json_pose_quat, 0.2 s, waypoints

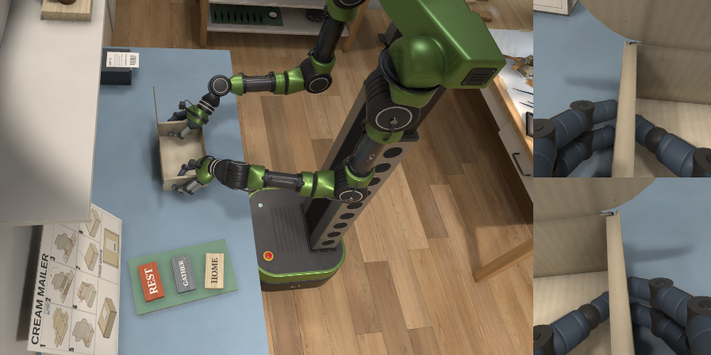R 575 -128 28, 75 2 -66, 4 -100 1, 4, tips 0 -11 143, 12 10 145, -12 10 145. L 562 97 34, 78 6 -63, 7 -100 -1, 4, tips 0 11 142, 12 -10 144, -12 -10 144. Base. Camera 587 846 1313, -21 -50 -84, -98 14 17
{"right": {"position": [0.575, -0.128, 0.028], "rotation": [0.002, -0.911, -0.020, -0.413], "gripper": 0.004, "thumb": [0.000, -0.011, 0.143], "index": [0.012, 0.010, 0.145], "middle": [-0.012, 0.010, 0.145]}, "left": {"position": [0.562, 0.097, 0.034], "rotation": [0.018, -0.901, -0.030, -0.432], "gripper": 0.004, "thumb": [0.000, 0.011, 0.142], "index": [0.012, -0.010, 0.144], "middle": [-0.012, -0.010, 0.144]}, "base": [0.000, 0.000, 0.000]}

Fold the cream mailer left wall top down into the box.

{"right": {"position": [0.574, -0.127, 0.023], "rotation": [0.006, -0.903, -0.022, -0.430], "gripper": 0.000, "thumb": [0.000, 0.007, 0.133], "index": [0.012, -0.004, 0.138], "middle": [-0.012, -0.004, 0.138]}, "left": {"position": [0.562, 0.097, 0.018], "rotation": [0.018, -0.899, -0.027, -0.437], "gripper": 0.000, "thumb": [0.000, 0.000, 0.137], "index": [0.012, -0.002, 0.141], "middle": [-0.012, -0.002, 0.141]}}
